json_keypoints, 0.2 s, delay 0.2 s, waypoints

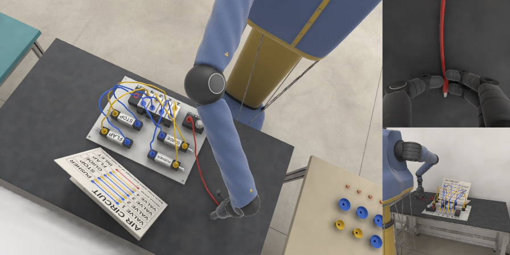R 800 194 2, -1 1 -100, -90 44 1, 5, tips 0 -17 158, 15 7 160, -15 14 160. Base. Camera 977 -18 1251, -33 -9 -94, -53 84 10
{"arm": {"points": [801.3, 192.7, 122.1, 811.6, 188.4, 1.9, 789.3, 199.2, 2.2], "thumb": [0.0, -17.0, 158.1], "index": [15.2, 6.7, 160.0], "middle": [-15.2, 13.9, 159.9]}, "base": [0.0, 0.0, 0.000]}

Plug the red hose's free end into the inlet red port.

{"arm": {"points": [801.6, 192.5, 120.1, 809.5, 189.3, -0.1, 791.4, 197.9, 0.2], "thumb": [0.0, -9.7, 154.6], "index": [15.2, 0.2, 156.6], "middle": [-15.2, 7.9, 157.2]}}
